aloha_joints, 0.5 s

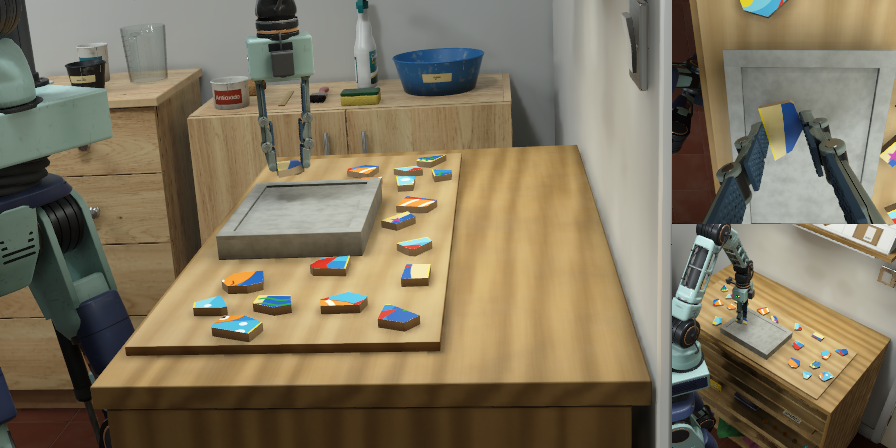R joints -35 30 6 116 -5 34 89, 358 284 111, -1 0 -100, 70 72 0, 37. Torso joints 413. Base. Camera 1460 -954 491, -61 74 -29, 78 62 -7
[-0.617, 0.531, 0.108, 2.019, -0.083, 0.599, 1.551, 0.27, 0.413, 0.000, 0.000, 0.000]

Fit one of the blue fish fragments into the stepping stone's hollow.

[-0.438, 0.498, 0.021, 2.143, -0.030, 0.500, 1.500, 0.20, 0.414, 0.000, 0.000, 0.000]
